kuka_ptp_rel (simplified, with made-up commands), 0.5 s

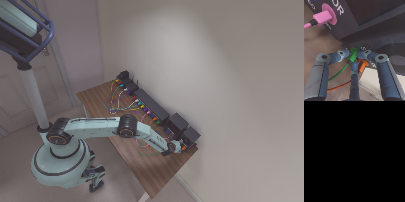R joints 43 61 66 90 34 -52, 628 -458 858, 78 -6 -62, 25 -88 40, 25, tips 0 -23 146, 14 8 144, -19 12 146. Torso joints 269. Base. Camera -31 -554 1889, 56 41 -72, 72 -67 18

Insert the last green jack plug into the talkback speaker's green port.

PTP_REL {A1 2.54, A2 -4.22, A3 3.36, A4 -5.00, A5 6.21, A6 -0.28}
GRIP(32.0)
SET_index({index_x 3.6, index_y 2.2, index_z 2.0})
